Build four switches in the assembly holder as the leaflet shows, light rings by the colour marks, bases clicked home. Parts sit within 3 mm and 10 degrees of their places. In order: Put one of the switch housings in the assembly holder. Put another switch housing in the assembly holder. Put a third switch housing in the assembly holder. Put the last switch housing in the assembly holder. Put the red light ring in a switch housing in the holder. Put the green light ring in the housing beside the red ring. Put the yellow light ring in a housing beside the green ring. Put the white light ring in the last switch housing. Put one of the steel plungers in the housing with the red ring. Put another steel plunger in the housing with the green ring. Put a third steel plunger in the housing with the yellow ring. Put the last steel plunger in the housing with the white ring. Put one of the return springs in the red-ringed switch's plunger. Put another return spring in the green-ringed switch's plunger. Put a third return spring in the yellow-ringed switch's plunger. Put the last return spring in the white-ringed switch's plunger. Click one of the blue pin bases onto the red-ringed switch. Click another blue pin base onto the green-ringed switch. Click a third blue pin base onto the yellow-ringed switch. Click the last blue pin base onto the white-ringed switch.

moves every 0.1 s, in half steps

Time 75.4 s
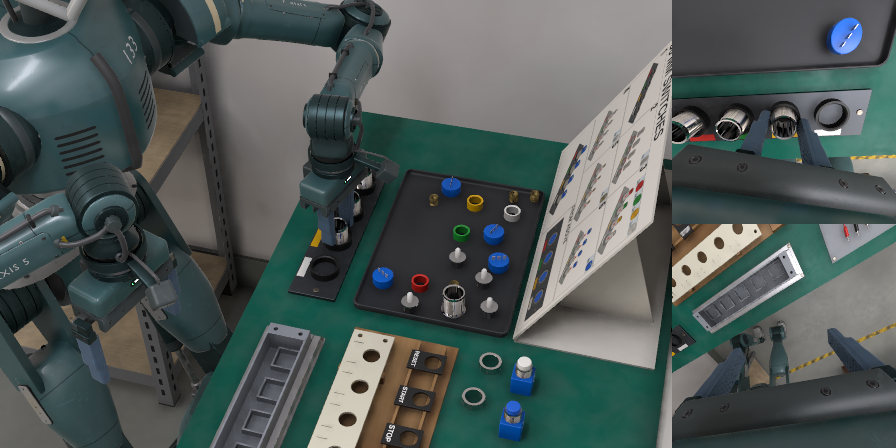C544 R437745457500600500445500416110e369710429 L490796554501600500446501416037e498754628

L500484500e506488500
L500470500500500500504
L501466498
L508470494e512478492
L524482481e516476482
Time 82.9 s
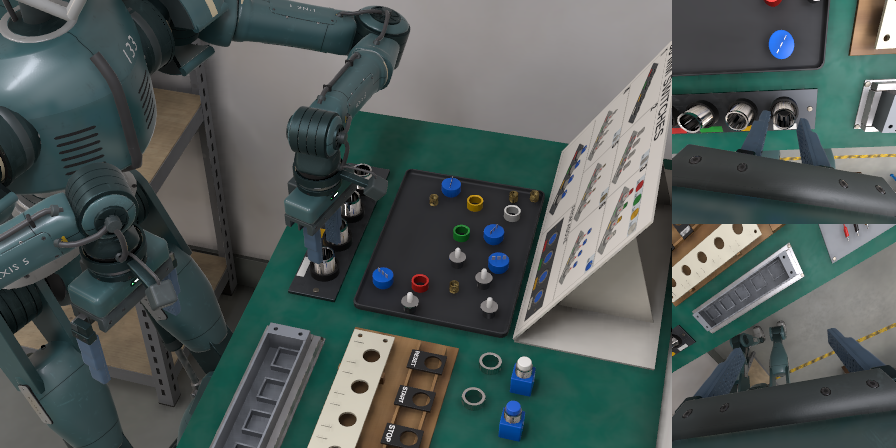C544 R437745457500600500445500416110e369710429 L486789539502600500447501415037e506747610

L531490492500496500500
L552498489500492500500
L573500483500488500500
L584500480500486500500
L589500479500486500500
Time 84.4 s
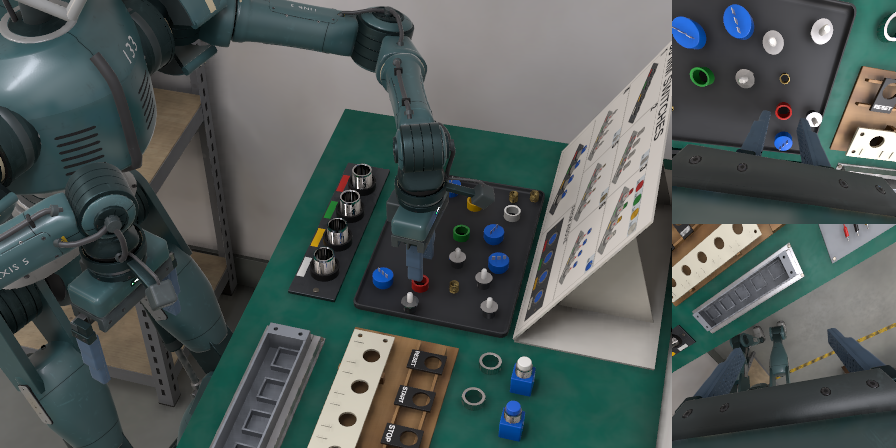C544 R437745457500600500445500416110e369710429 L521790530501600500465501406037e507743604

L500534500
L499536502
L500530500
L500520500
L500510500
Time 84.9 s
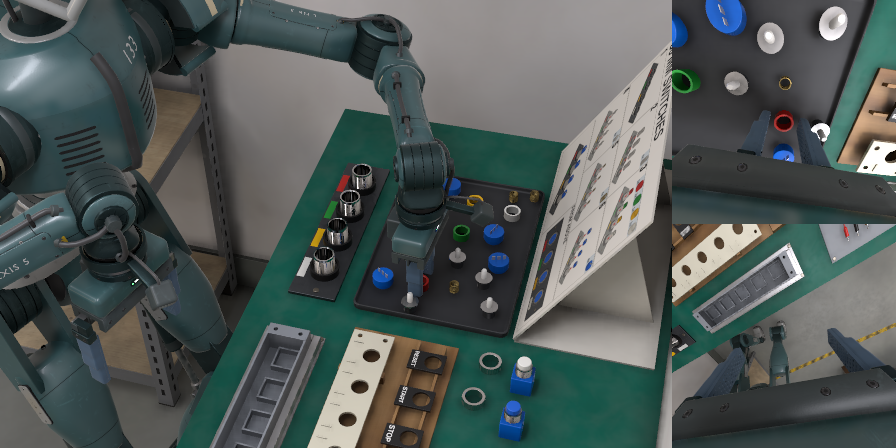C544 R437745457500600500445500416110e370710429 L521798530501600500464501407037e506747604

hold
hold
L500500500500500500486
hold
hold
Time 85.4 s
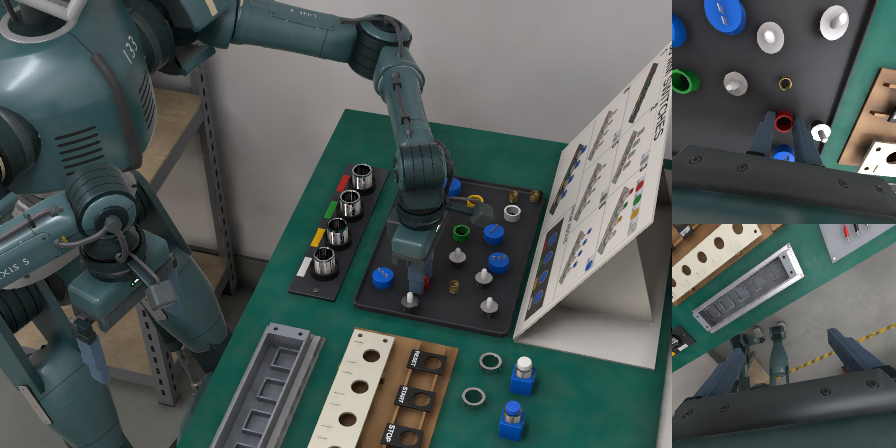C544 R437745457500600500445500416110e369710429 L521798530501600500464501407024e506747605

hold
L500496500
L500484500
L499468502
L495450512
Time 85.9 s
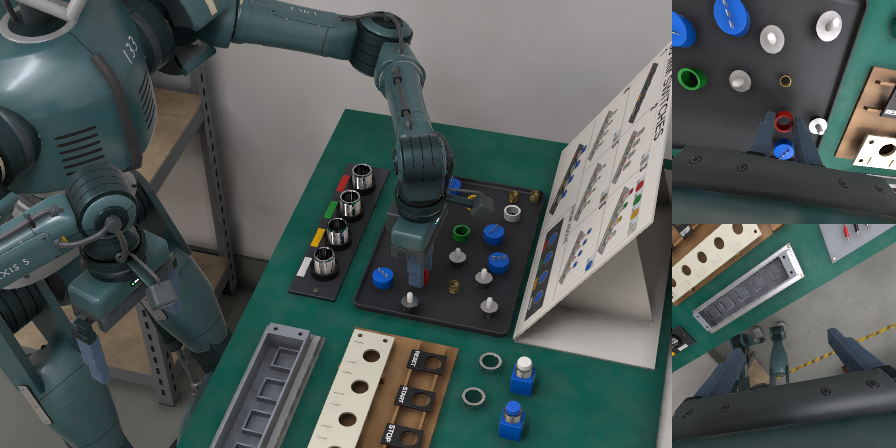C544 R437745457500600500445500416110e369710429 L520794531501600500464501407024e507746605

L491442526
L482456548
L474478570
L465494586
L463500595e476484598
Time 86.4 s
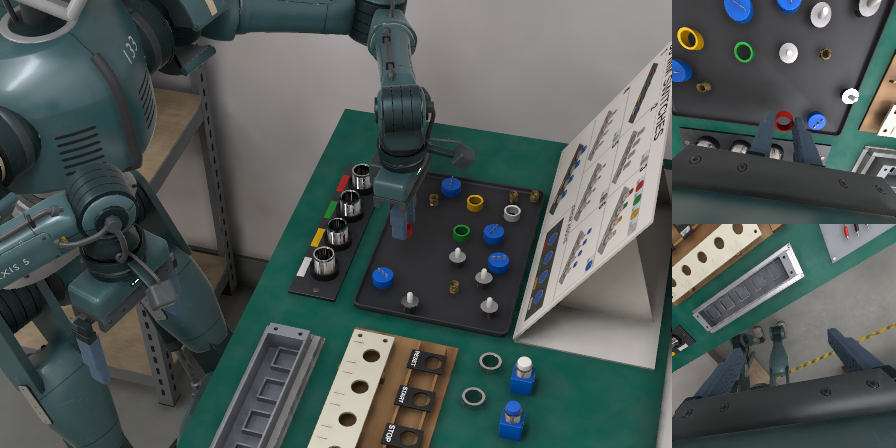C544 R437745457500600500445500416110e369710429 L514786548502600500464500407024e505742620

L461500596
L461500596
L460502598
L461500596
L464500590502500501500
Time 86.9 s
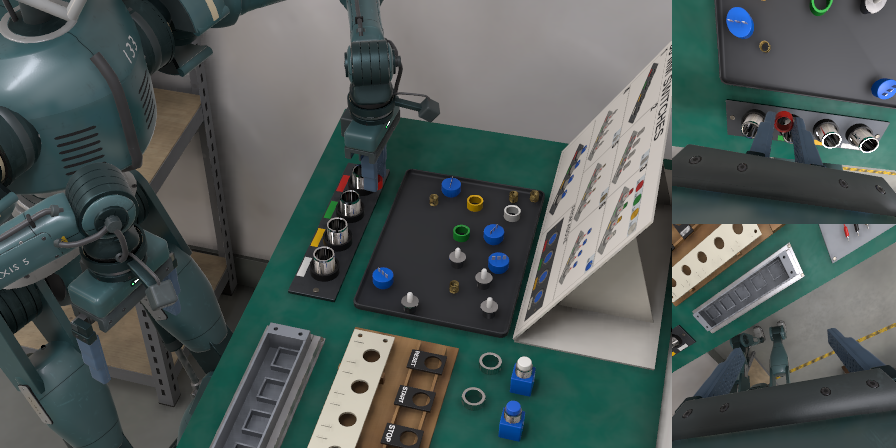C544 R437745457500600500445500416110e369710429 L503786575502600500465500407024e494735647

L469502579
L478506555
L487510534
L494508516
hold
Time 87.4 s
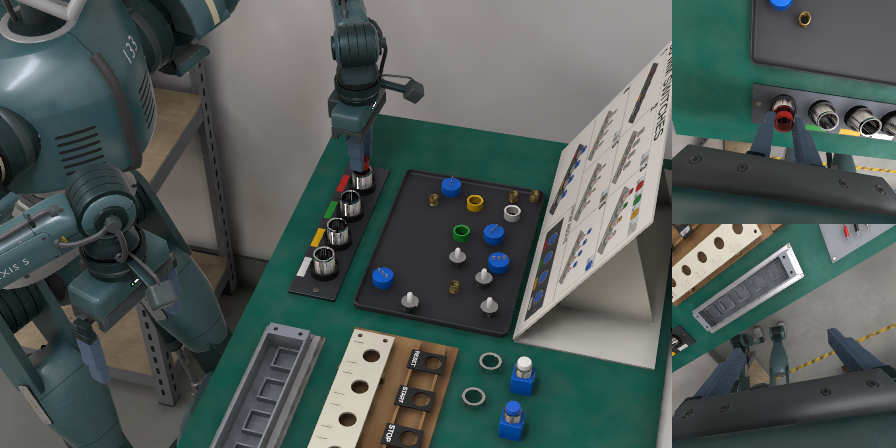C544 R437745457500600500445500416110e369710429 L499788586501600500464501407024e483728659

L500500500
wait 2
L501504498
L501508498
L500512500
L502512501
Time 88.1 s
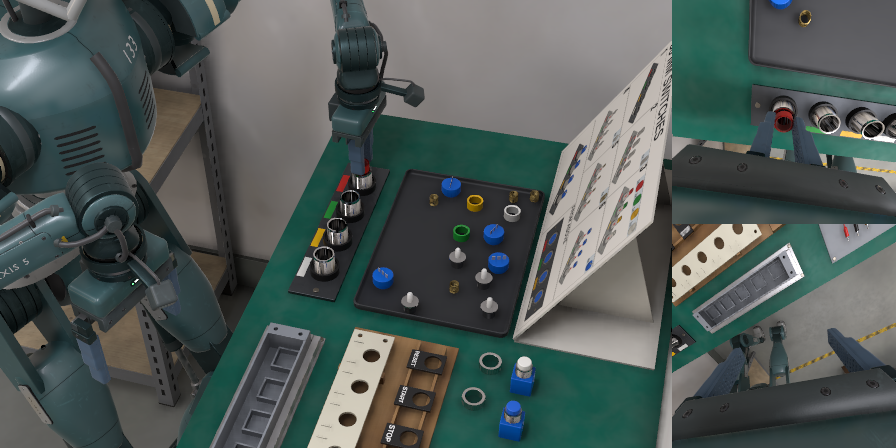C544 R437745457500600500445500416110e369710429 L499789586501600500465501406024e484728659

L500512500
L500510500
L500506500
hold
hold
L500500500500500500508
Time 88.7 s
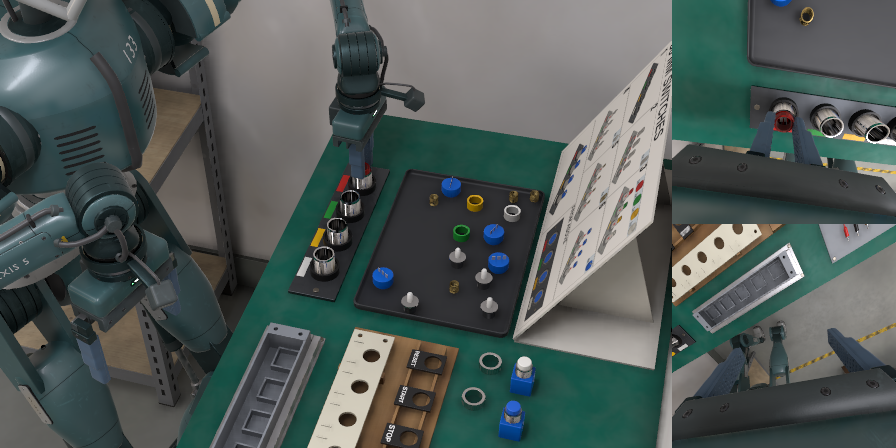C544 R437745457500600500445500416110e369710429 L500791586501600500465501406024e484729659

hold
hold
hold
L500498500
L501488498
L507480495500500500504
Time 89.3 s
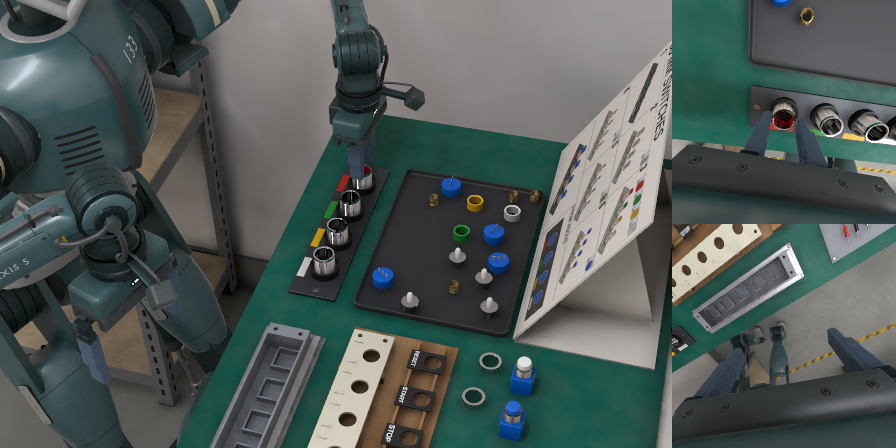C544 R437745457500600500445500416110e369710429 L500791586501600500465501406032e484728659

L519486484
L534494474
L554498459
L567500450
L573500444e548528436
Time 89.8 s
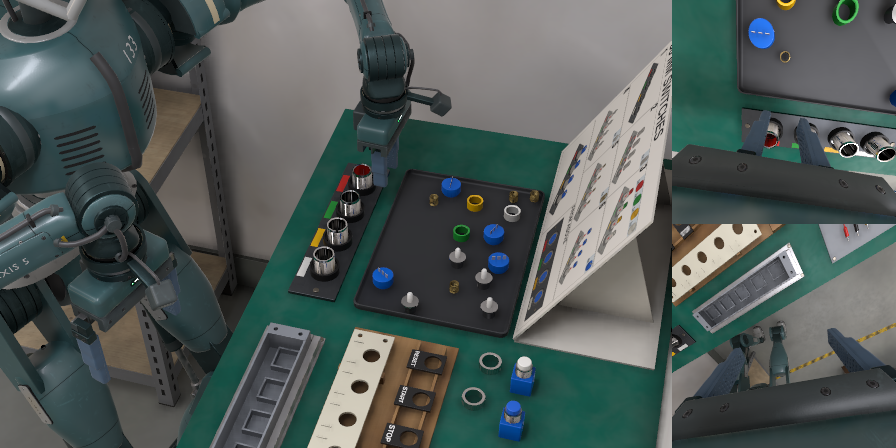C544 R437745457500600500445500416110e369710429 L511788577501600500464501407036e492734650

L575500441e546520431
L575500441
L575500444
L569500448
L558500455
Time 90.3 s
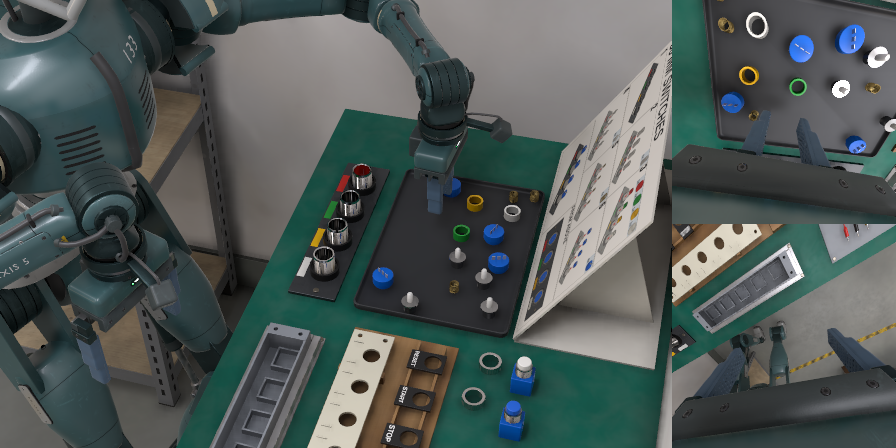C544 R437745457500600500445500416110e369710429 L530788561500600501464501407036e502739631

L542506467
L527510481
L512506492
hold
hold
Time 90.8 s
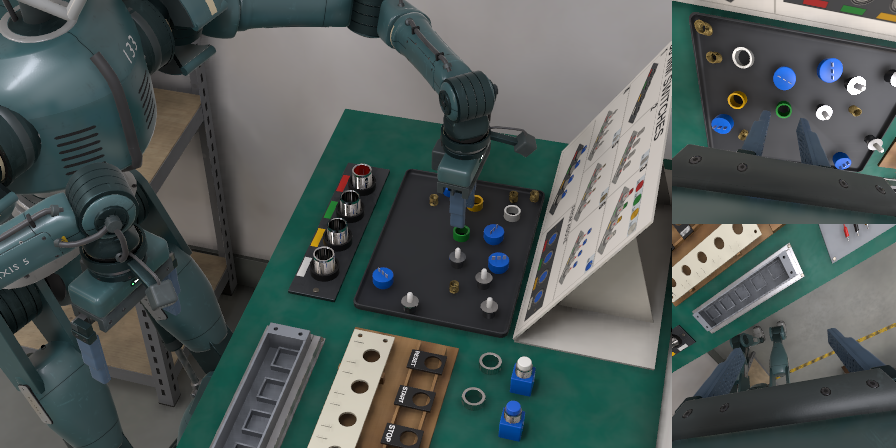C544 R437745457500600500445500416110e369710429 L537789556500600501464501407036e505741624

L500512500
L502526501
L502536501
L500536500
L498530499
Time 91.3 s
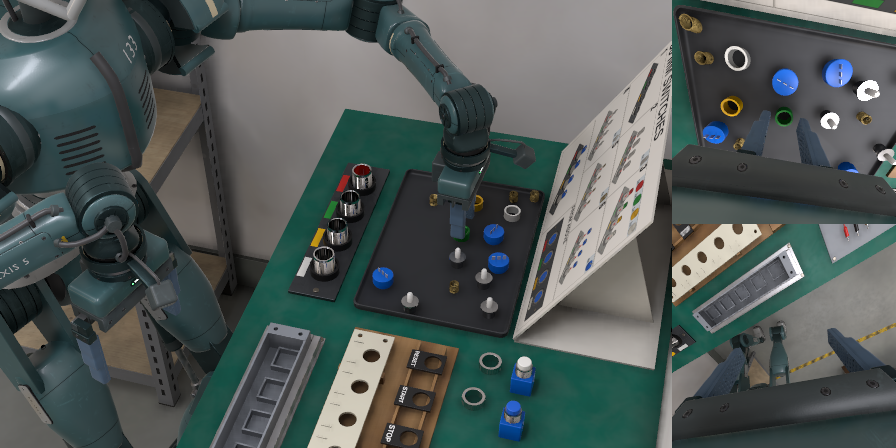C544 R437745457500600500445500416110e369710429 L537796556501600501465501406036e504743624

L498520499
L500510500
hold
L500500500
L500500500500500500486
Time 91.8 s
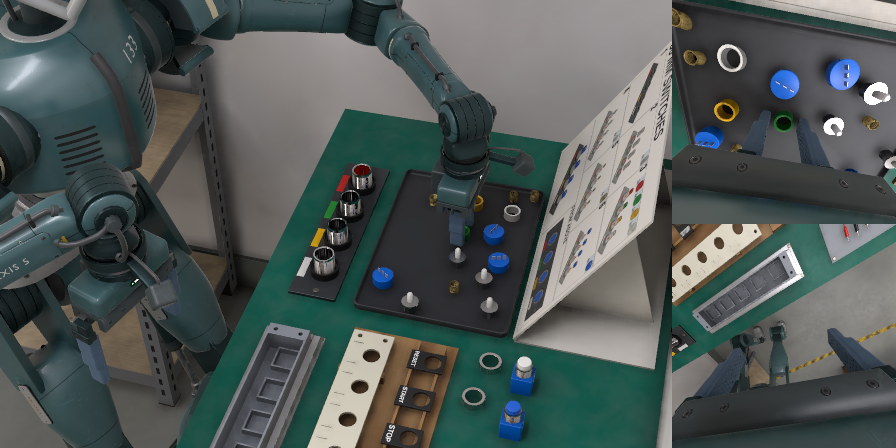C544 R437745457500600500445500416110e369710429 L537798556501600500464501407036e504744624

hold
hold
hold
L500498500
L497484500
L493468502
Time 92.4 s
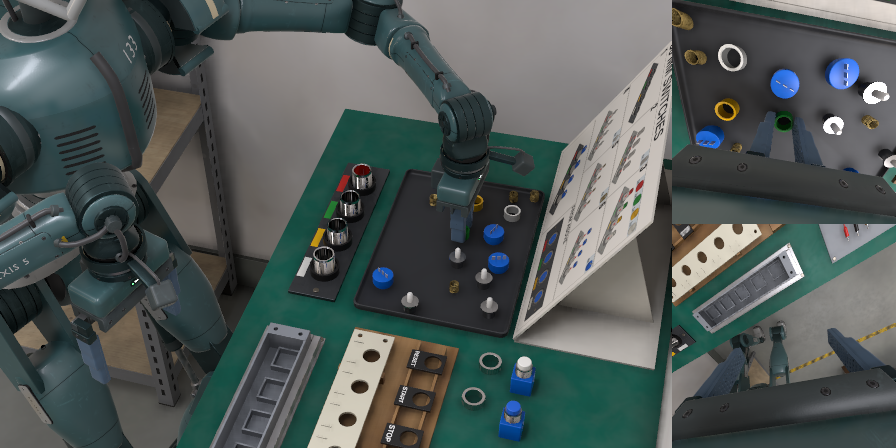C544 R437745457500600500445500416110e369710429 L537797556501600500464501407024e504744624

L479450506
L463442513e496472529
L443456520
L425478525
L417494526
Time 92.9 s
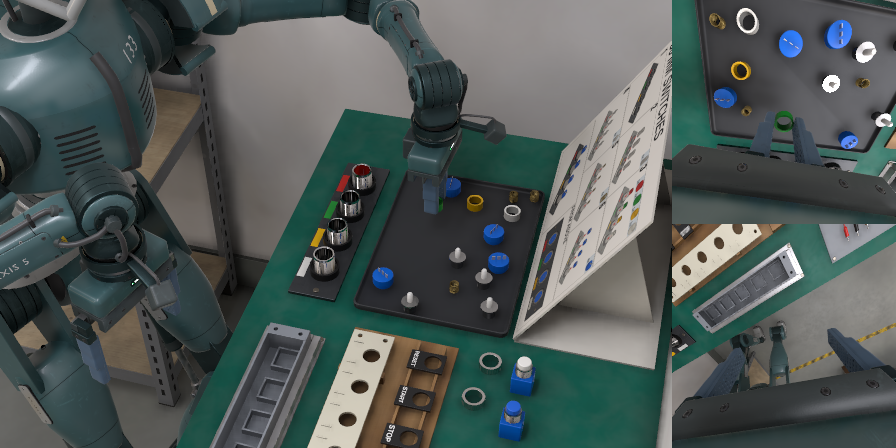C544 R437745457500600500445500416110e369710429 L525786560501600500464501407025e502739632

L413500527
L413502527
L415500527
L422500525
L433502522
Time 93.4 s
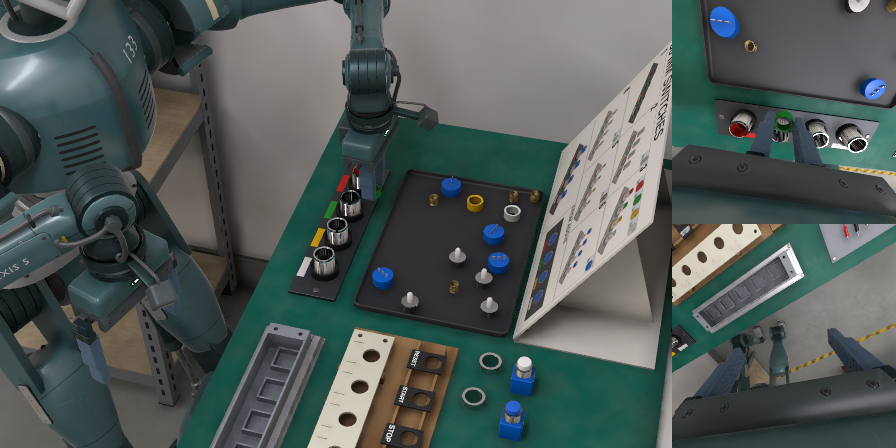C544 R437745457500600500445500416110e369710429 L502786568502600500465501407024e496737643

L453506515
L472510508
L487508502
hold
L500500500
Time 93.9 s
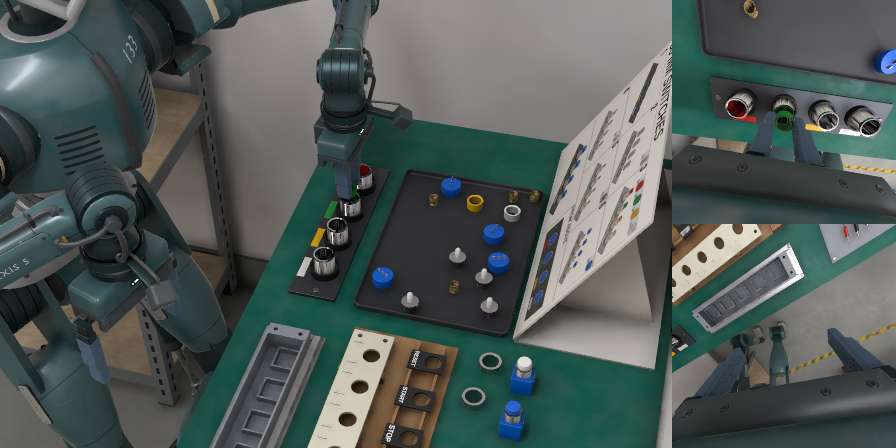C544 R437745457500600500445500416110e369710429 L495787570501600501465501407024e495737645

hold
hold
L501504498
L501510498
L500512500
L500510500
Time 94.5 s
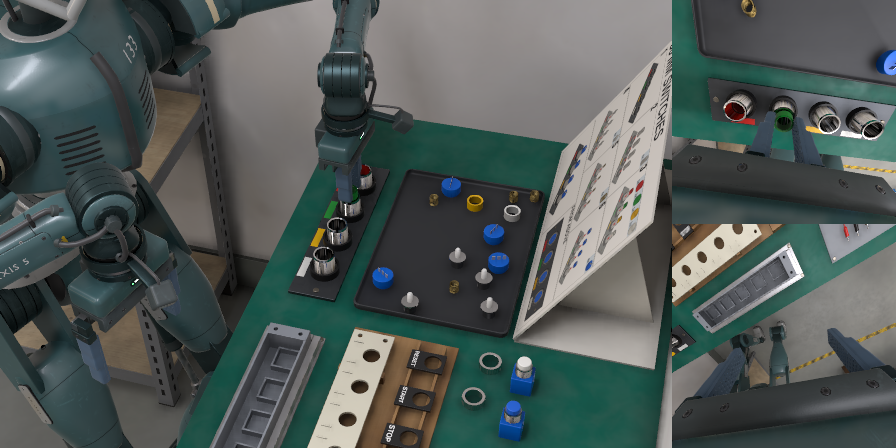C544 R437745457500600500445500416110e369710429 L495789570501600500464501407024e495738645

L502510501
L500510500
L500506500
L500502500
hold
hold
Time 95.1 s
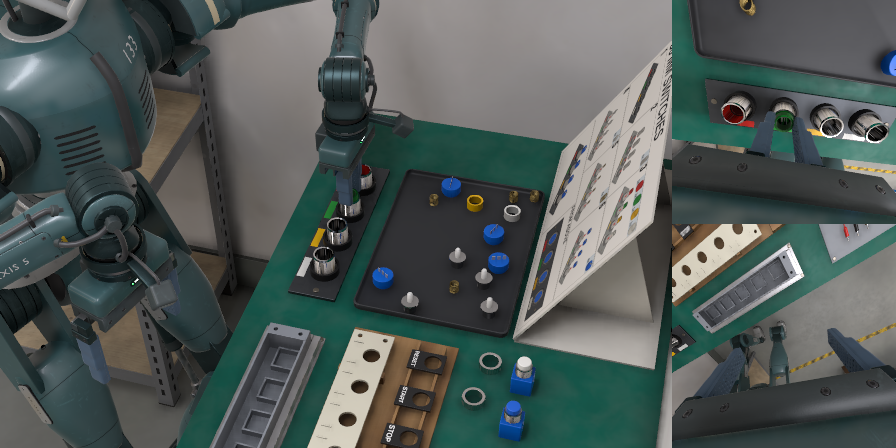C544 R437745457500600500445500416110e369710429 L495791570501600501465501407024e494738645

L500500500500500500508
hold
hold
hold
L500494500
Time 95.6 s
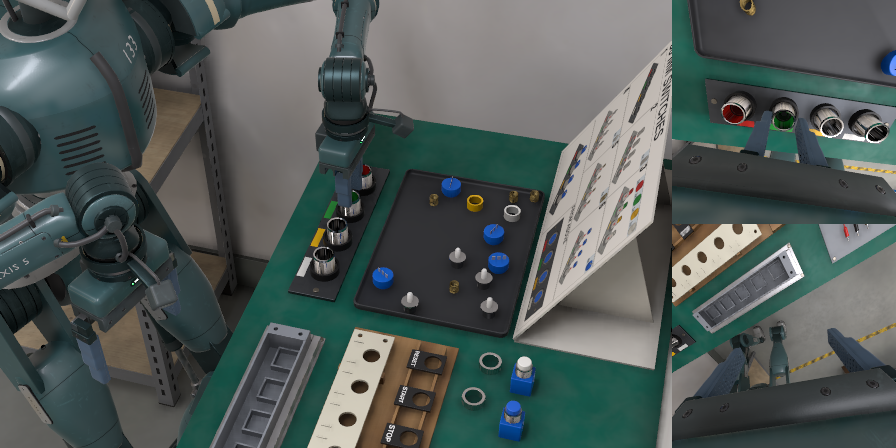C544 R437745457500600500445500416110e369710429 L495791570501600501465501407032e494738645

L503484500
L517482502500500500504
L536490505
L557498504
L577500503
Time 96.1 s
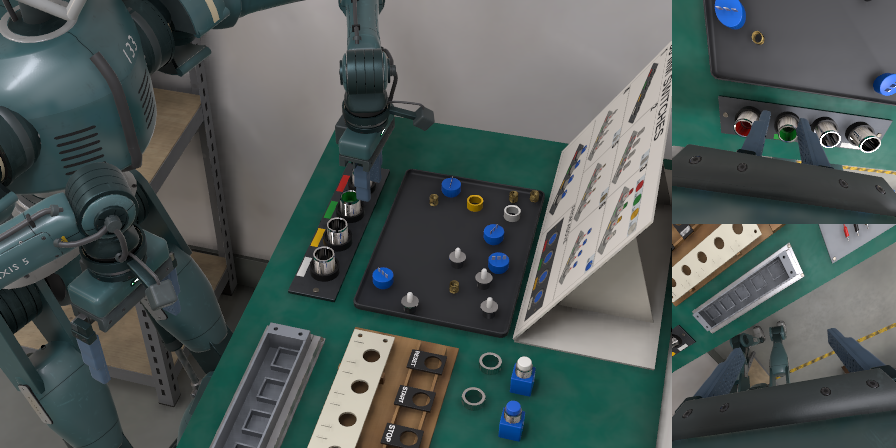C544 R437745457500600500445500416110e369710429 L504788571501600501465501407036e495737645

L591498505
L594498507
L596500509e513496482
L597500507500500497500
L593500506
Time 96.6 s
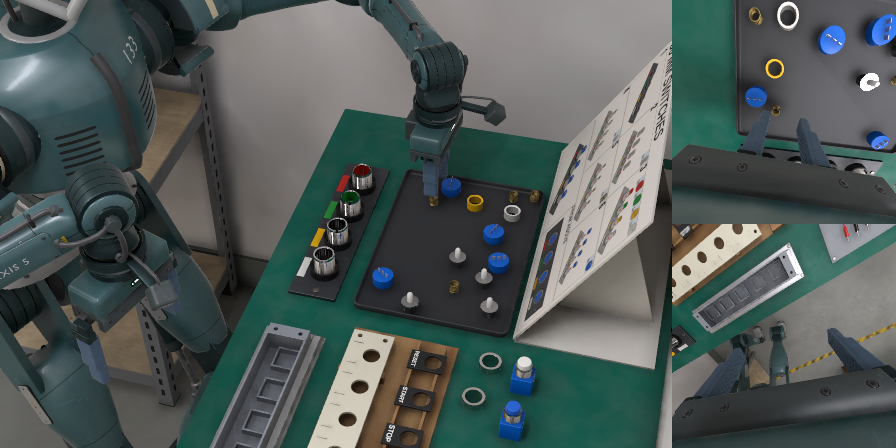C544 R437745457500600500445500416110e369710429 L530788572501600500464500407036e497737641

L583500505
L565502504
L543506503
L524508503
hold
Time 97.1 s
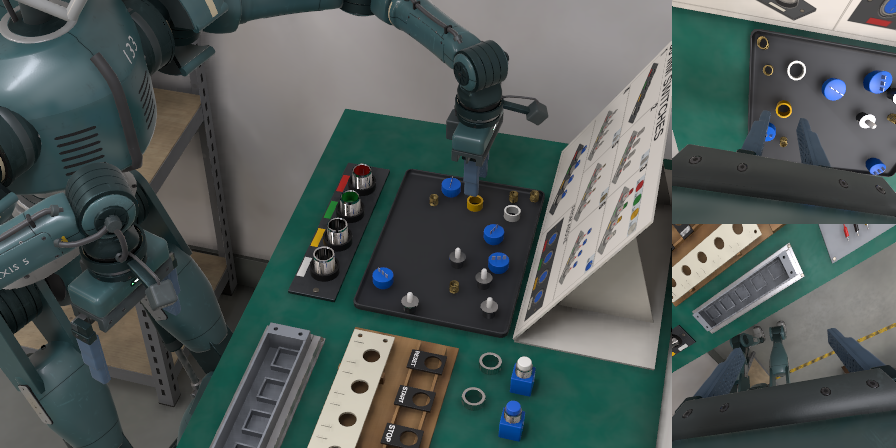C544 R437745457500600500445500416110e369710429 L543789573501600500464500407036e500738636

hold
hold
L500512500
L500526500
L500536500
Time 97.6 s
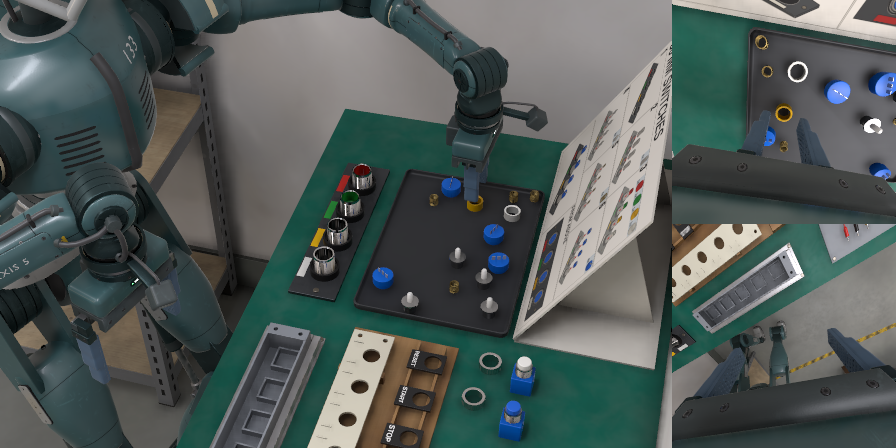C544 R437745457500600500445500416110e369710429 L543792573501600500464501407036e500739635

L500536500
L500530500
L500520500
L498510499
hold
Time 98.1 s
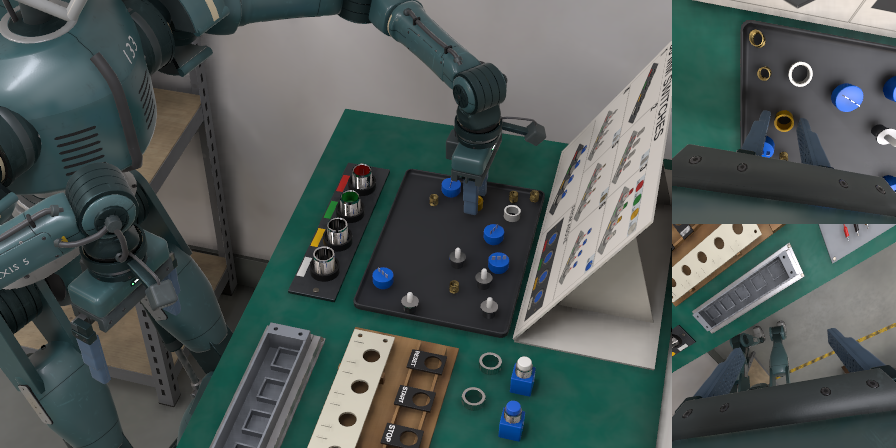C544 R437745457500600500445500416110e370710429 L543798573501600500465501407036e500741635

L500500500
L500500500500500500486
hold
hold
hold
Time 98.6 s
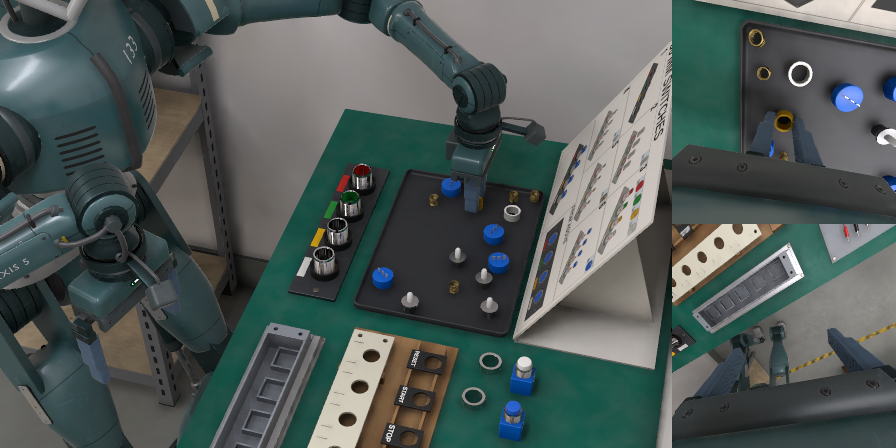C544 R437745457500600500445500416110e369710429 L543798573501600500465501407024e500741635

L500496500
L500484500
L500468500
L490452496
L475444492
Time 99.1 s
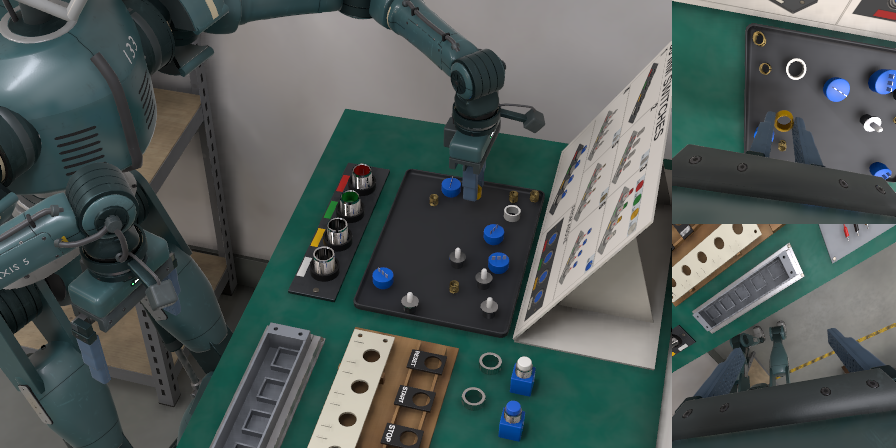C544 R437745457500600500445500416110e369710429 L541790572501600500464501407024e500739636

L453456483
L433478476e496490510
L417492470e498494506
L410498467
L405502466
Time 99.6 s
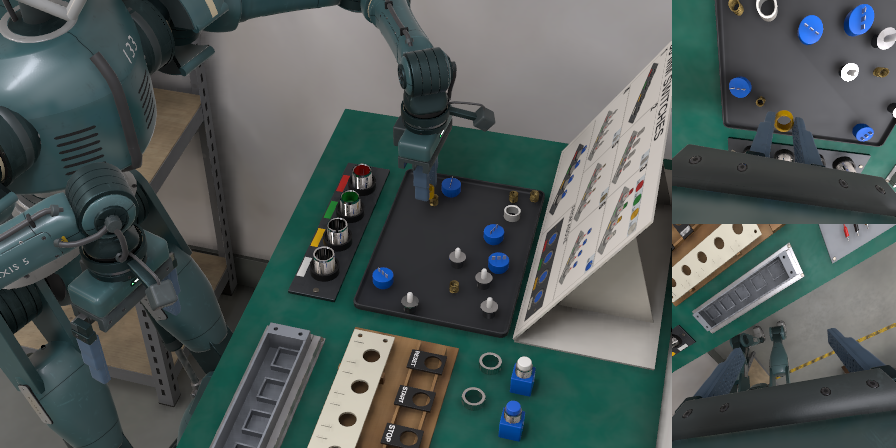C544 R437745457500600500445500416110e370710429 L521786565502600501465501407024e499737637

L405502466
L405500466
L407500467
L413500469
L423502473
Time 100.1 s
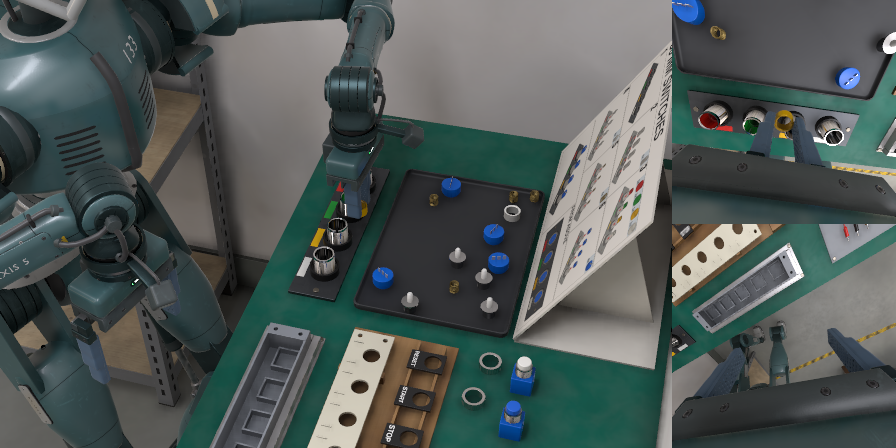C544 R437745457500600500445500416110e369710429 L496786557502600501464501407024e501741632

L445506481
L468510488
L487508494
hold
L500500500
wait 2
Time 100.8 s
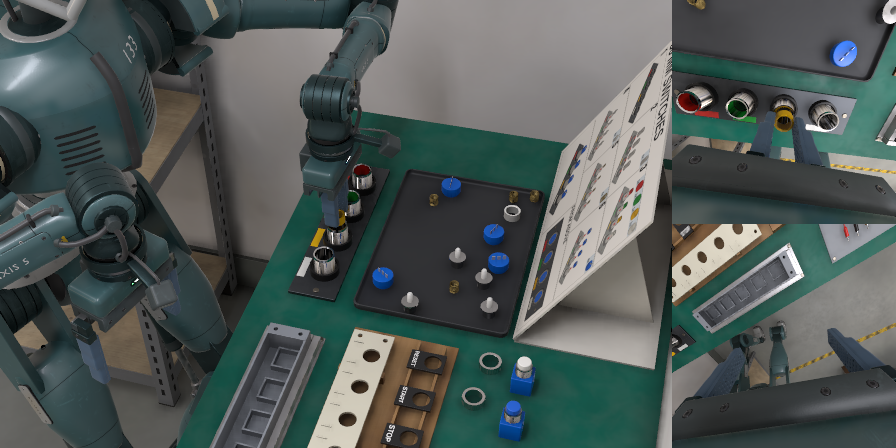C544 R437745457500600500445500416110e369710429 L490787554502600501465501407024e502744628

L500504500
L500510500
L500512500
L500510500
L500510500
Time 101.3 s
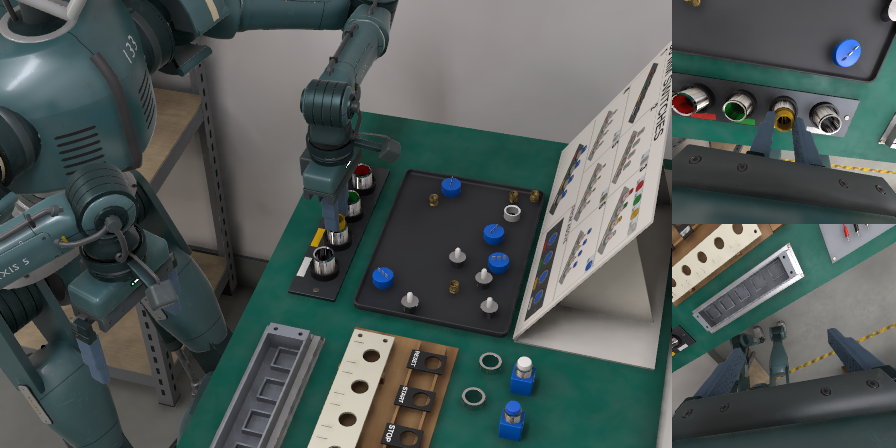C544 R437745457500600500445500416110e369710429 L490790554502600500464501407024e502745628

L500510500
hold
L500502500
hold
hold
L500500500500500500508
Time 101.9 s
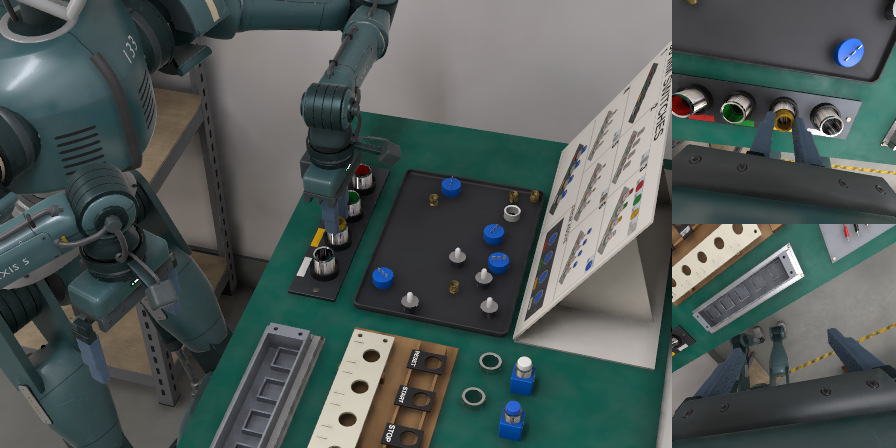C544 R437745457500600500445500416110e369710429 L490791554502600501464501407024e502745628

hold
hold
hold
L502498501
L503490503
L507482501500502500504e505484504
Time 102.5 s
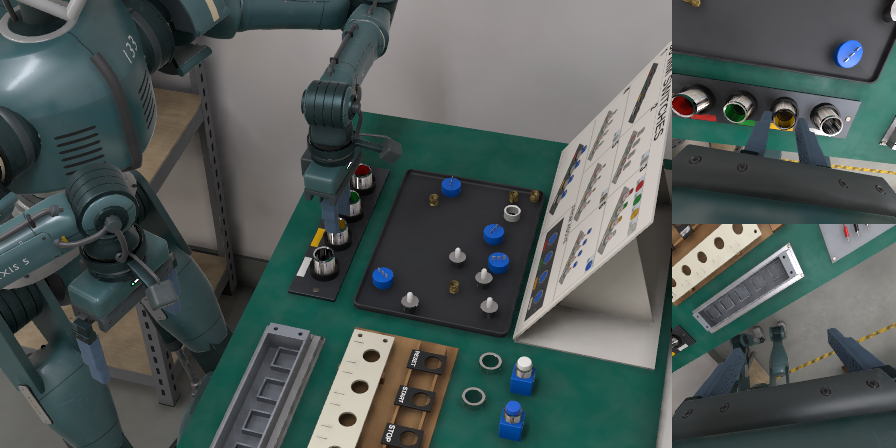C544 R437745457500600500445500416110e369710429 L491790555502600500464501407032e502745628

L523484504500506500500
L543492508500508500500
L565498511500512500500
L582500515500516500500
L591500518500516500500
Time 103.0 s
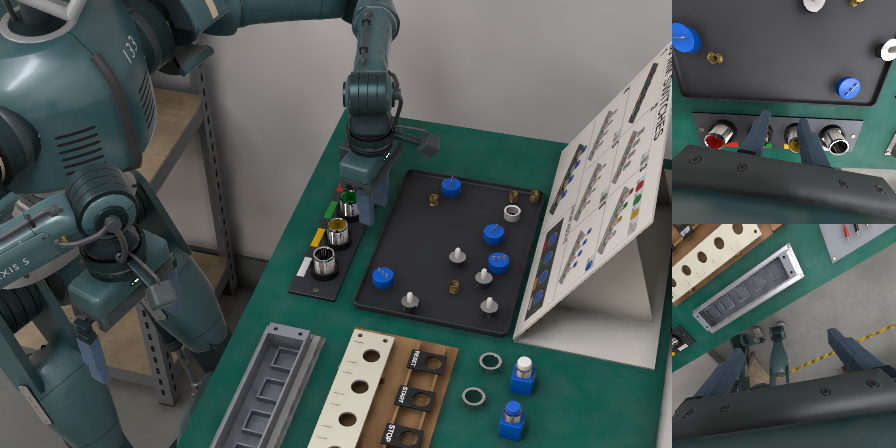C544 R437745457500600500445500416110e369710429 L506788558501600500454501411036e501741632

L592500519500516500500
L593500517500518500500
L593500517500518500500
L593500517500518497500
L593500517500516497500
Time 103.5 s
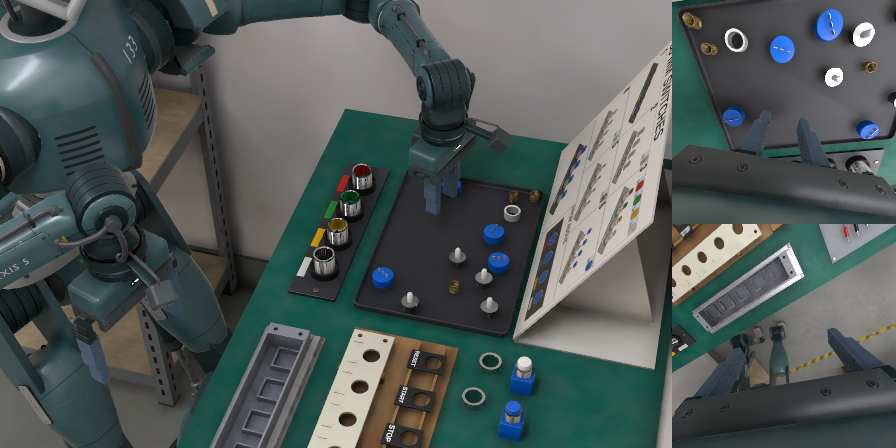C544 R437745457500600500445500416110e369710429 L532788562501600500441501420036e502739632

L593500517501516498500
L593500517501518498500
L585500515500518500500
L572500515500514500500
L550504509500510497500
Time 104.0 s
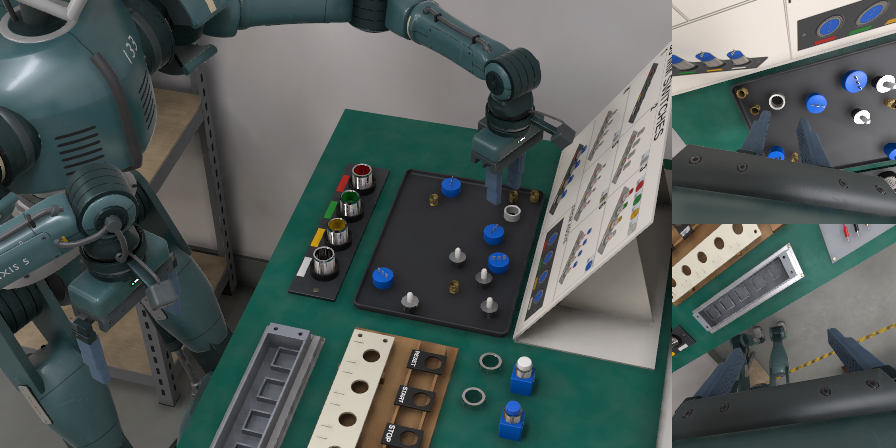C544 R437745457500600500445500416110e369710429 L554788566500600500430500429036e505738624

L530508505500506497500
L513508503501504498500
L504502501
hold
hold
L500514500
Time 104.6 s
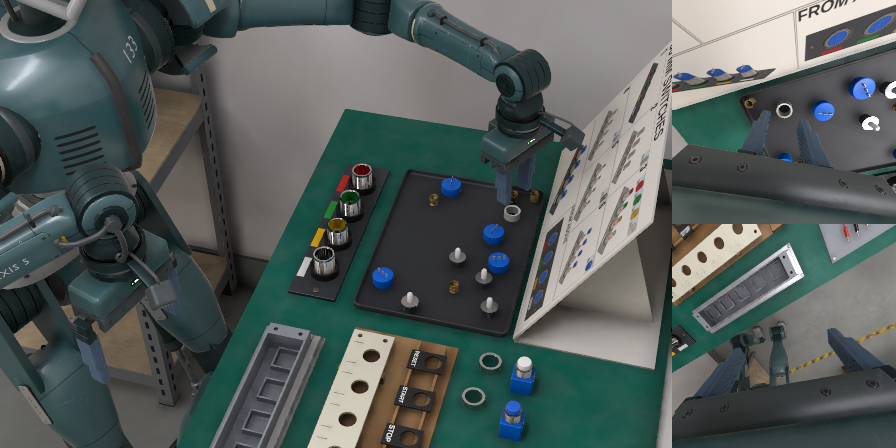C544 R437745457500600500445500416110e369710429 L557789567501600500428501431036e505739622

L501526498
L498536499
L498536499e497508500
L500528500e500502500
L500520500
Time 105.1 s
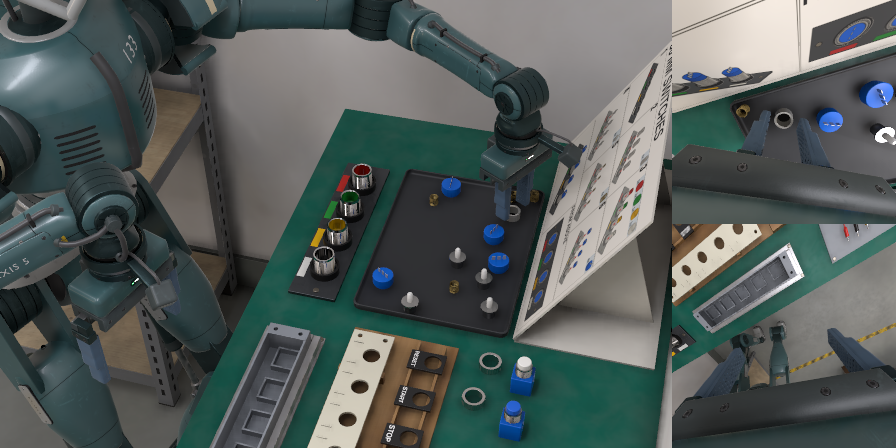C544 R437745457500600500445500416110e369710429 L557796567501600500428501431036e505741622

hold
hold
L500500500500500500486
hold
hold
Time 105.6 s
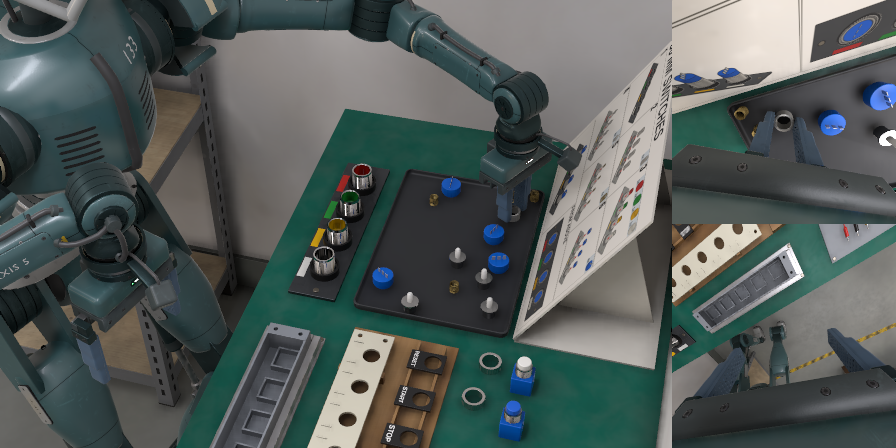C544 R437745457500600500445500416110e370710429 L557798567501600500428501431026e505741622

hold
L500498500
L500486500
L500468500
L490450496
L477442490
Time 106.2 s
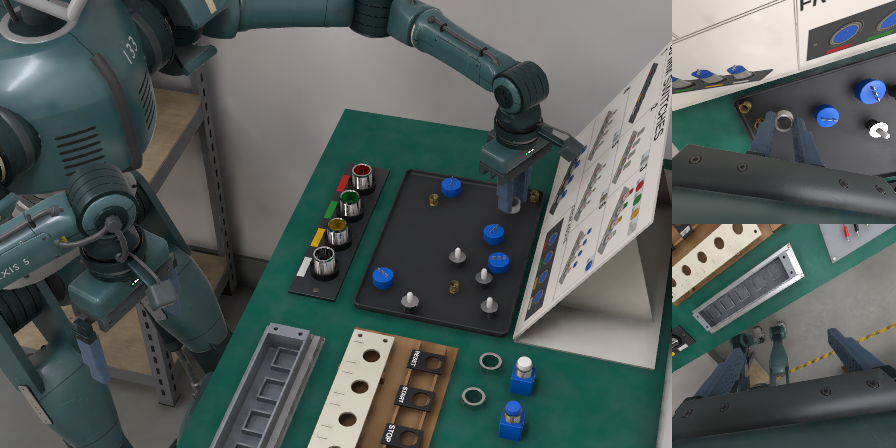C544 R437745457500600500445500416110e370710429 L556792567501600500428501431024e505739623

L455456482
L436476473
L421492469
L412498464
L408502463
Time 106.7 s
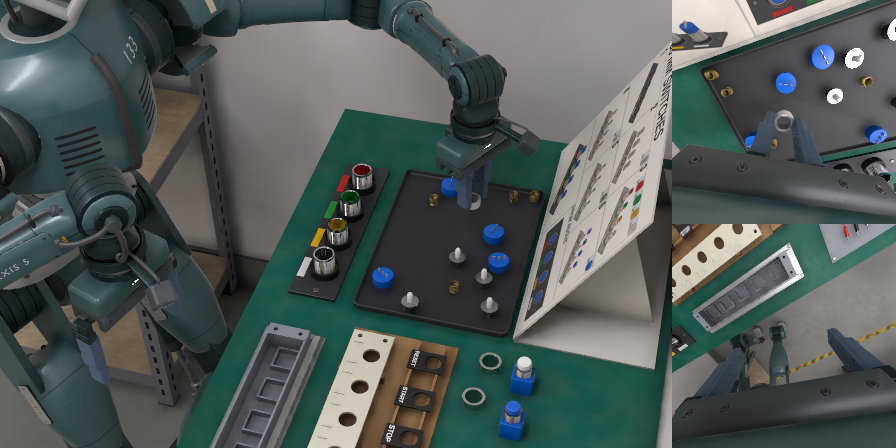C544 R437745457500600500445500416110e370710429 L538785559502600500428501431024e504739626

L407502464
L407500464e501502496
L408500463
L409500461
L408502463
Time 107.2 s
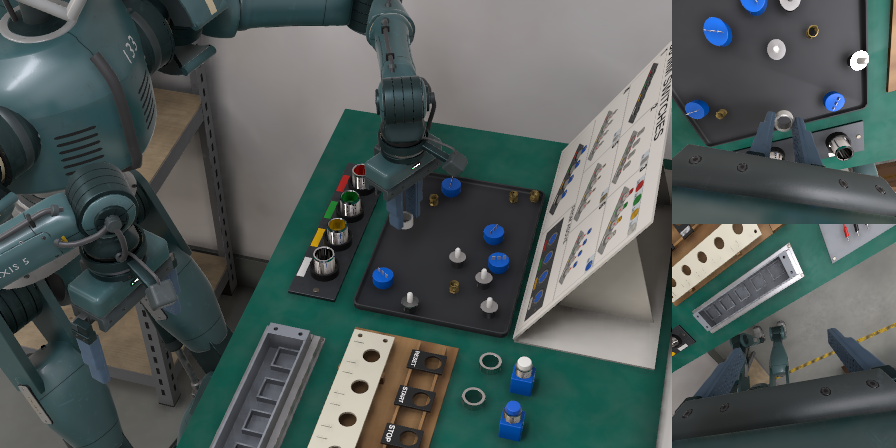C544 R437745457500600500445500416110e370710429 L513786549502600501428502431024e505741624

L410502464
L411500465
L417500468
L427502471
L447506478
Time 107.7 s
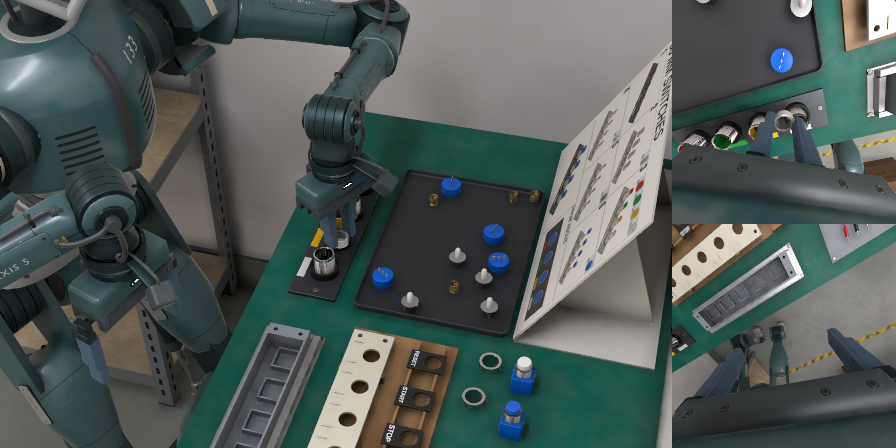C544 R437745457500600500445500416110e370710429 L490786541502600501428502431024e506745612

L468508488
L485506495
hold
hold
hold
L501504498
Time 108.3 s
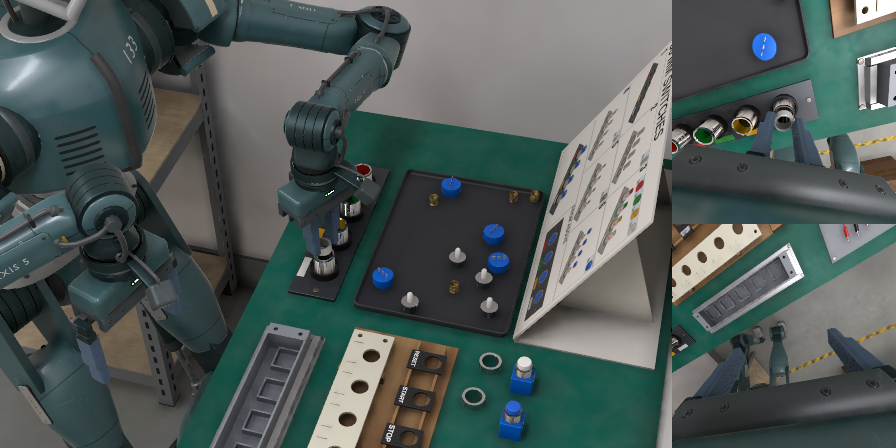C544 R437745457500600500445500416110e369710429 L486787539502600501428502431024e506746609

L501508498
L500510500
L500510500
L500510500
L500512500
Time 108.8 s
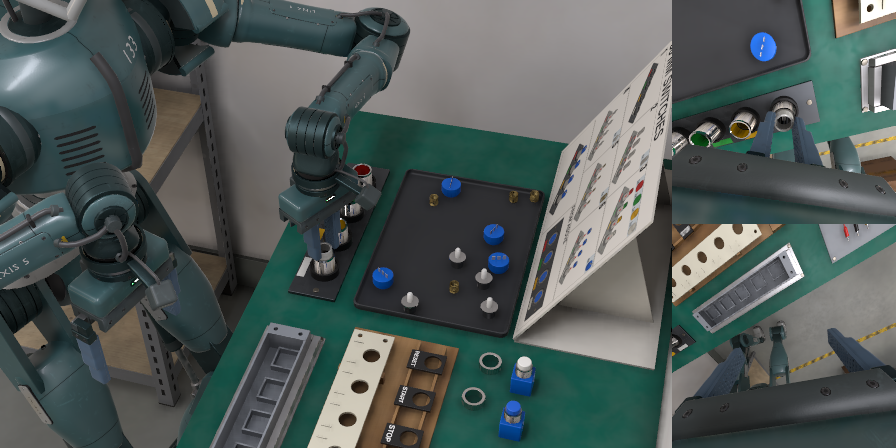C544 R437745457500600500445500416110e369710429 L486790539502600501428502431024e506748610

hold
L500504500
hold
hold
hold
L500500500500500500508
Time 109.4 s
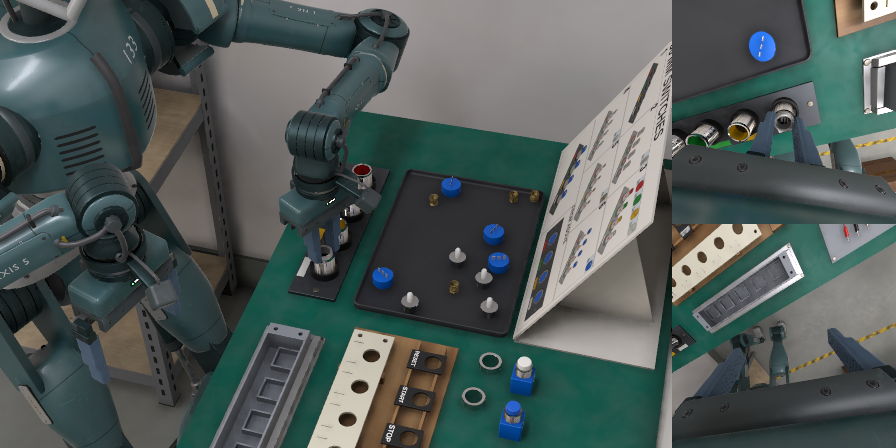C544 R437745457500600500445500416110e369710429 L486791539502600501428502431024e506748610

hold
hold
hold
L502494501
L504484501
